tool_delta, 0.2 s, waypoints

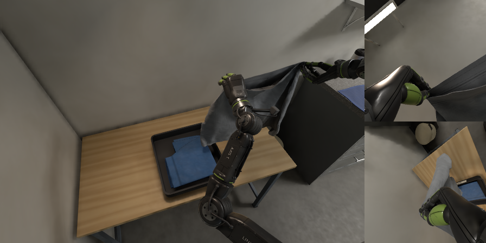R 510 473 721, -51 -2 86, -1 100 2, 0, tips 14 46 123, 22 51 126, 4 52 127, -12 47 122, -27 48 109. L 169 476 621, -15 49 86, 10 87 -48, 0, tips 12 -43 123, 21 -48 125, 4 -51 127, -12 -47 122, -27 -49 109. Base. Camera 1029, -3 75 66, 100 4 0

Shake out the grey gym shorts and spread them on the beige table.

R501496500499500500500t507538474i496472485m502484491r500501500l500500500 L498497498500499500500t510459473i496525485m501517490r500499500l500500500 B501500500
